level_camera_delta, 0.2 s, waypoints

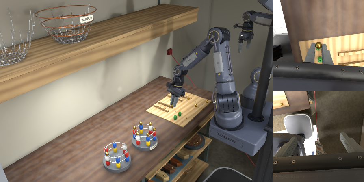R 723 616 1658, 0 100 0, 73 0 69, 110. L 196 848 1340, -19 97 -14, -60 0 80, 15. Base. Camera 993, -2 48 87, 100 4 0

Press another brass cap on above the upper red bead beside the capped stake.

R500500500500500500500 L456490464500500501485 B500500500
